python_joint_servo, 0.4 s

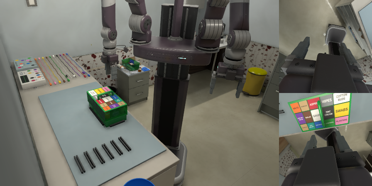R joints 27 18 23 136 0 2 13, 263 -291 245, 0 0 -100, -64 -77 0, 60. L joints 16 10 34 106 0 31 -16, 377 278 299, -1 0 -100, 0 -100 0, 94. Torso joints 867. Base. Camera 1185 134 718, -83 -24 -50, -28 96 2
right.servo_j([0.466, 0.312, 0.406, 2.379, 0.004, 0.040, 0.224])
right.gripper.move(0.060)
left.servo_j([0.273, 0.170, 0.586, 1.848, -0.003, 0.542, -0.271])
left.gripper.move(0.094)
torso.move(0.867)
base.move(0.000, 0.000, 0.000)

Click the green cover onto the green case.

right.servo_j([0.467, 0.301, 0.397, 2.391, -0.012, 0.048, 0.239])
left.servo_j([0.273, 0.170, 0.586, 1.849, -0.002, 0.541, -0.272])
